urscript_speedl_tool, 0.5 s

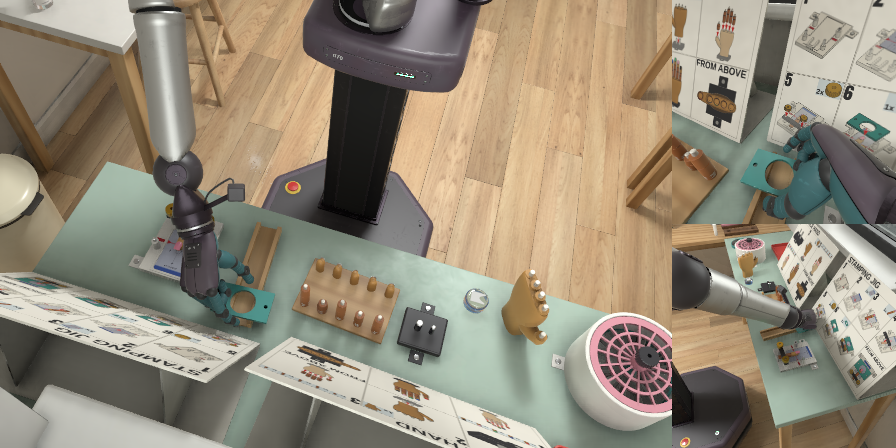R -95 910 418, 53 84 -11, -21 0 -98, 44, tips 15 6 125, 15 87 126, 6 43 74, -10 40 66, -21 39 60. Base. Camera 942, 6 84 53, 100 -7 0

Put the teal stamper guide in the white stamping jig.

speedl(in_tool([-0.001, -0.001, 0.002, 0.00, 0.00, 0.00]), a=5)
rq_move(165)
set_thumb([0.000, 0.021, 0.000])
set_index([0.000, -0.022, 0.000])
set_middle([0.000, 0.000, 0.000])
set_ring([0.000, 0.000, 0.000])
set_little([0.000, 0.000, 0.000])
set_base([0.000, 0.000, 0.000])
